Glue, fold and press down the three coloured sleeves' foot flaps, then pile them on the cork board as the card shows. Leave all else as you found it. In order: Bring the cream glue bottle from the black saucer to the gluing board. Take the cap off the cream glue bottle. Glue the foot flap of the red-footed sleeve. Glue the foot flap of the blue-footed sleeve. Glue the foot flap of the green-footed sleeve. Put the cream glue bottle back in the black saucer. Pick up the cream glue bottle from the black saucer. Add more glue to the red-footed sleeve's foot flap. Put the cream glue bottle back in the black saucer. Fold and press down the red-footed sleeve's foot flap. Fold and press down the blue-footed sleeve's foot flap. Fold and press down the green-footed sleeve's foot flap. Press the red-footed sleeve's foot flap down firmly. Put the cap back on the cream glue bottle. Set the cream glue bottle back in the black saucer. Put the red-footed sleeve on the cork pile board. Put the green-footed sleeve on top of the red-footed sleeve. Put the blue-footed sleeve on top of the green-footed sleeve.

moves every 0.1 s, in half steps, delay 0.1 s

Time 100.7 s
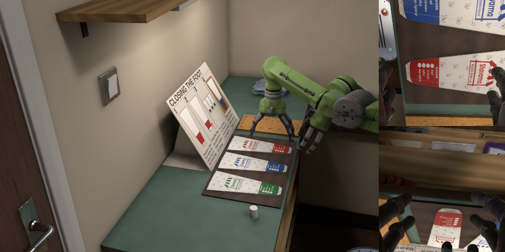C528 R596689561457589518469504405078t518453647i518547647m482548647r482453647e691672561 L566680569500600500406500534126t519574647i518426647m482426646r482574647e615630511

hold
R501500498
hold
L501498498
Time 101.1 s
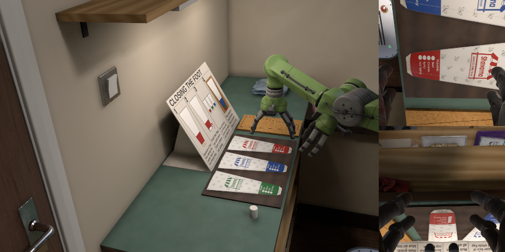C528 R597690559453587517466500406078t518453647i518547647m482548647r482453647e692672561 L567680570499600500406499534126t519574647i518426647m482426646r482574647e615630511

hold
Rt500504501i500499501m500498501r500501501
Rt500521505i500490505m500490505r500509505
Rt500545504i500477508m500476508r500524508
Rt500563494i500466507m500468507r500532507
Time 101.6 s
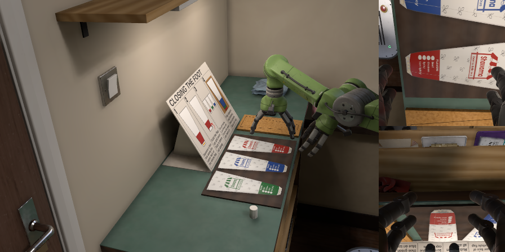C528 R597690559453587517466500406049t519474652i518540652m482540652r482460652e692672561 L567680570499600500406499534126t519574647i518426647m482426646r482574647e615630511

Rt500567478i500474504m500470504r500530504
Rt500543481
Ri500491499m500488499r500513499
Rt499509493i500490499m500494498r500507498
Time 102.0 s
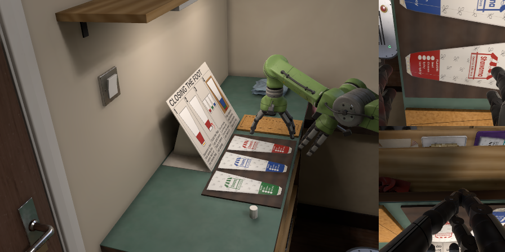C528 R597690559453587517466500406000t519522644i518531658m482511656r482489656e692672561 L567680570499600500406499534126t519574647i518426647m482426646r482574647e615630511

Rt496504496i500479492m500493492r500510491
Rt489492500i500476476m500496477r500508476
Rt485480502i500481458m500500460r500500460
Rt487479502i500487460m500504460r500495460
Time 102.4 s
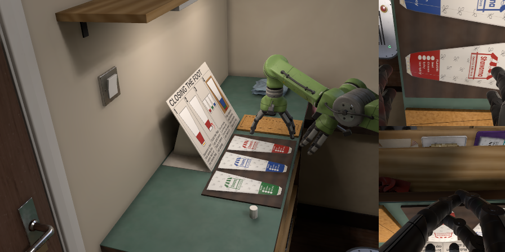C528 R597690559453587517466500406000t505508646i518511630m482507627r482495627e692672561 L567680570499600500406499534126t519574647i518426647m482426646r482574647e615630511

Rt493486501m500503473r500494476
Rt496494499i500503488m500502491r500496492
Rt498499499i500501494m500502497r500497497
Rt499500500r500498497
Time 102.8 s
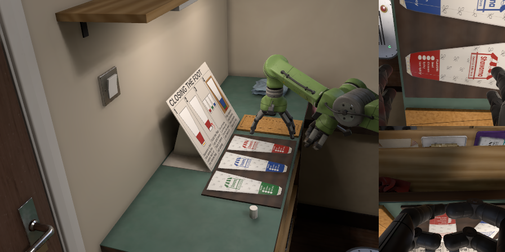C528 R597690559453587517466500406000t500498646i518512610m482510610r482490611e692672561 L567680570499600500406499534126t519574647i518426647m482426646r482574647e615630511

R498506499t500501500 L496514500
R496520500 L484544505
R495532502t500501500 L478560506
R492536502t500502500i500499499 L481558506
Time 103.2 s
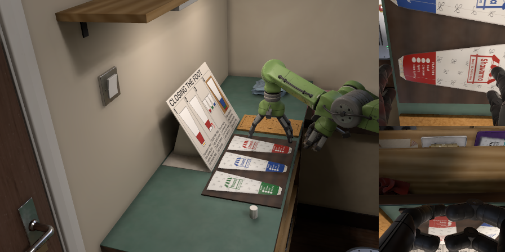C528 R596695560454587517466500406000t500500646i518512609m482511609r482489608e693673562 L563689572500600500406500534126t519574647i518426647m482426646r482574647e612633512

R489532503501502503500 L487546502
R486528504t500500501 L496534500503500504500
R489518503 L504520497
R495508502 L513506493
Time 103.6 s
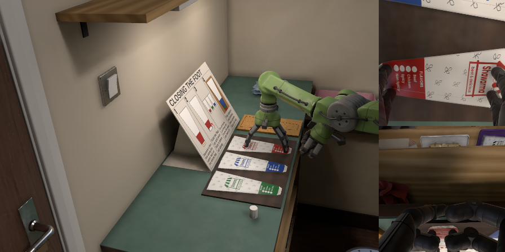C528 R593700561453586517465500406000t500500647i518511608m482511609r482489608e694673561 L562695572499600500406499534126t519574647i518425646m482426646r482574647e612635513

L518506492
L521506491i500501500m500500501
L519506490
L519506490
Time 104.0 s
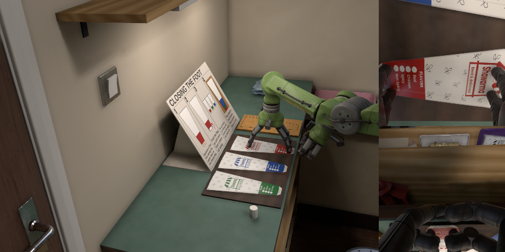C528 R593700561453586517465500406000t500500647i518511608m482511609r482489608e694673561 L565695571499600501406499534126t519574647i518426646m482426647r482574647e614637511

L516506491
L510506494
hold
hold
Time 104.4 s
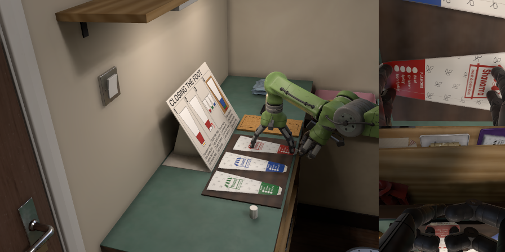C528 R593700561453586517465500406000t500500647i518511608m482511609r482489608e694673561 L567695570499600501406499534126t519574647i518426646m482426647r482574647e615638510

R497496501
R493494501500498500500 Li500501501
R490492501
R493490501 Lm500500499
R496488500
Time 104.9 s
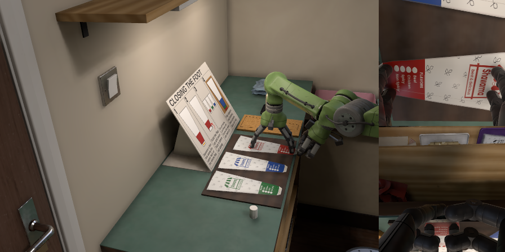C528 R591699561453586517466500406000t500500647i518511608m482511609r482489608e692673561 L567695570499600501406499534126t519574647i518426647m482426647r482574647e615638510

R496486500
R495486502500500500500
R495486502t499500499
R495488502
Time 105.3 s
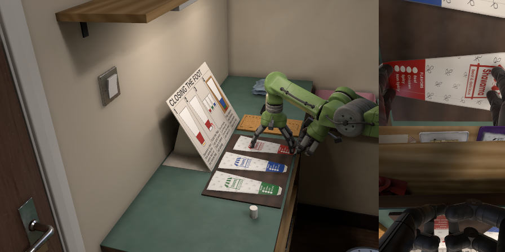C528 R590697562453587517466500406000t500500647i518511608m482511609r482489608e689673560 L567695570499600500406499534126t519574647i518426647m482426646r482574647e615638510

R495488502 Lm500501501
R495490502 Li500500501
R495492502 L504506497500500500500i500500501
R496494500 L501502498498500492500i500500499
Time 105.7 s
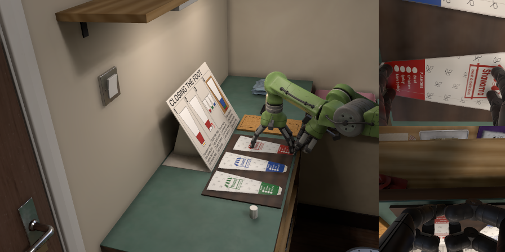C528 R589694562453587517466500406000t500500646i518511608m482511609r482489608e687673560 L567695570500600500406500534126t519574647i518426647m482426646r482574647e615638510

L499496497493500483500i500500499
L498490499492500477500
L498490499492500477500
R498500499 L499496497494500485500m500499500
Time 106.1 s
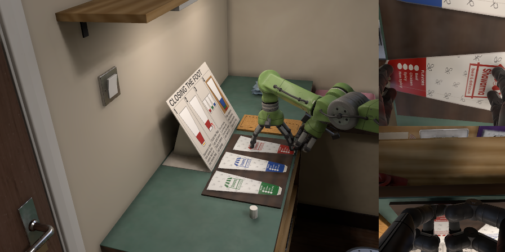C528 R588694562453587517466500406000t500500646i518511608m482511609r482489608e687673560 L567693571512599496407512534126t519574646i518426647m482427647r482575646e608630515

R497500501
R497500501
R496500500
R495500502
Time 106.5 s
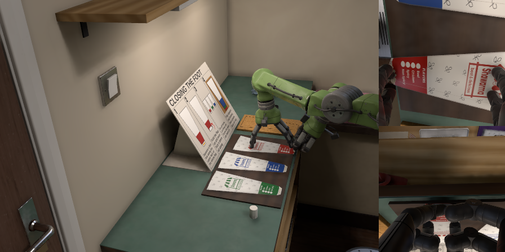C528 R587694563453587517466500406000t500500646i518511608m482511609r482489608e686673560 L566692571515599494407516534126t519574646i518426647m482425647r482575646e608629516

R496502503
R497502501
R497502501
R497504501 Lr500499501
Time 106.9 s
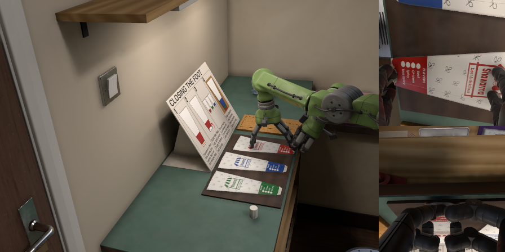C528 R586695563453587517466500406000t500500646i518511608m482511609r482489608e685673560 L566692571515599494407516534126t519574646i518426647m482426647r482574646e608629516

R498504499t500499501
hold
hold
R500504500 L489500503502502508500i500498500m500499499r500498500
